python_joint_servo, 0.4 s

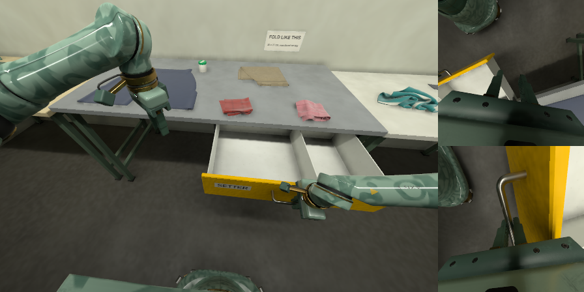R joints 101 55 -128 128 -149 70 -22, 401 -247 744, 20 0 -98, 98 0 20, 12. L joints 100 45 -72 108 145 -135 75, 482 206 998, -1 -1 -100, 63 77 -2, 34. Torso joints 244. Base. Head 6 49. Camera 184 9 1276, 66 6 -75, 10 -100 0
right.servo_j([1.757, 0.957, -2.230, 2.229, -2.607, 1.225, -0.389])
right.gripper.move(0.012)
left.servo_j([1.744, 0.782, -1.249, 1.887, 2.531, -2.352, 1.307])
left.gripper.move(0.034)
torso.move(0.244)
base.move(0.000, 0.000, 0.000)
head.move(0.098, 0.849)

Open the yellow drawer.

right.servo_j([1.743, 0.968, -2.243, 2.244, -2.607, 1.230, -0.391])
right.gripper.move(0.000)
left.servo_j([1.747, 0.780, -1.251, 1.886, 2.532, -2.352, 1.310])
